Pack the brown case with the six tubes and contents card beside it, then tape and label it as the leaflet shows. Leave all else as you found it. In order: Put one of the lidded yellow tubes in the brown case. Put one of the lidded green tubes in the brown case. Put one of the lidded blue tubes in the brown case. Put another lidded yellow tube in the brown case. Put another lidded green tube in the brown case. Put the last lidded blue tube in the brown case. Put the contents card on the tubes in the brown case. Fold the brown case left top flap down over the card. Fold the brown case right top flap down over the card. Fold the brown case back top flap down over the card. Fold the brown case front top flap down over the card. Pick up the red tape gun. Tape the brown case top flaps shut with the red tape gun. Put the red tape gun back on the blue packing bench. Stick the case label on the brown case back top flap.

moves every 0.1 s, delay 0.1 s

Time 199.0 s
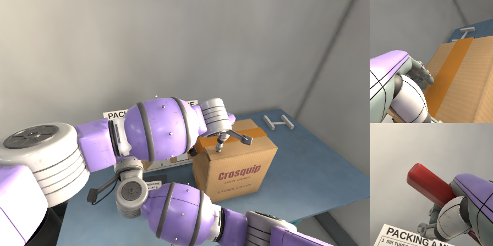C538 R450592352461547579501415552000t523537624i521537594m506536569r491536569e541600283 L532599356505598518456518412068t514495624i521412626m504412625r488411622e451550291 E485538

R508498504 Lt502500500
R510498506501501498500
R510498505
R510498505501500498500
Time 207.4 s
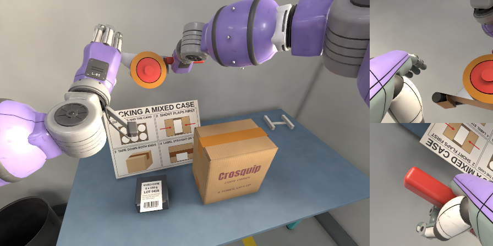C538 R496546411476486596489599512000t526537624i521538593m505537569r491539569e560512313 L455539357466534588472586456096t515527614i521379615m504379616r487379612e397537267 E485538

Rt504515495i500495493
hold
R500499499
R500499498
hold
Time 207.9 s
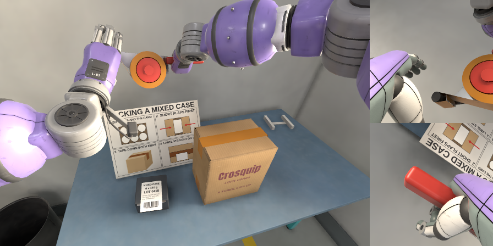C538 R496546411476486596489599512000t526539624i521539592m505537569r491539569e560512313 L455539357466534588472586456096t515527614i521379615m504379616r487379612e397537267 E485538

hold
hold
L509504507501500499500
L518509514502500498500
L528514521502500498500e527510524
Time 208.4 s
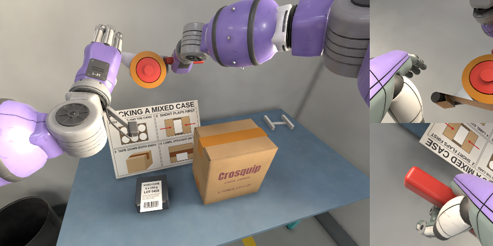C538 R496546411476486596489599512000t526539624i521539592m505537569r491539569e560512313 L458541360466533588473587458096t515527614i521379615m504379616r487379612e401539271 E485538

L532515525502500498500e532510527
L533515526503500497500e535512525
L529515525502500497500e533514521
L521511523502500498500e528510515
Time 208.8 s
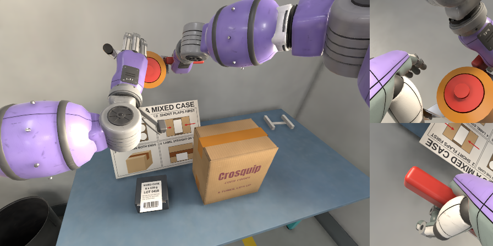C538 R496546410476486596489599512000t526539624i521539592m505537569r491539569e560511313 L470546369467531589476589460096t515527614i521379615m504379616r487379612e414544281 E485538

L511511522e519507510
L504508521
L501508521
L499506520
